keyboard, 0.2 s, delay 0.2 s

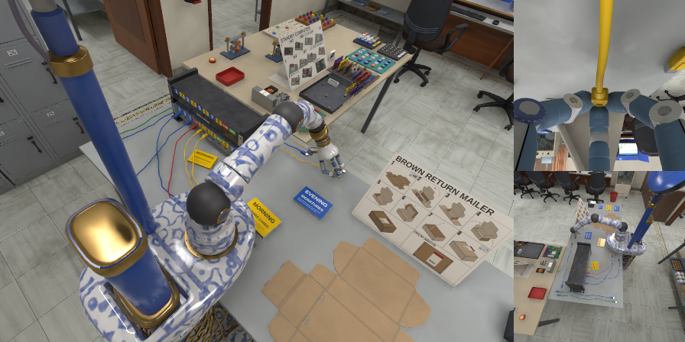R 421 886 750, 51 76 -39, 83 -33 45, 6, tips 0 -14 145, 11 8 145, -5 3 145. Base. Camera 944, 6 77 64, 100 -8 0

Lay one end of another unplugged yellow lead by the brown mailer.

> a2 r5 s14 e2 x6 thumb 0 1 -1 index 1 -1 0 middle -1 0 0
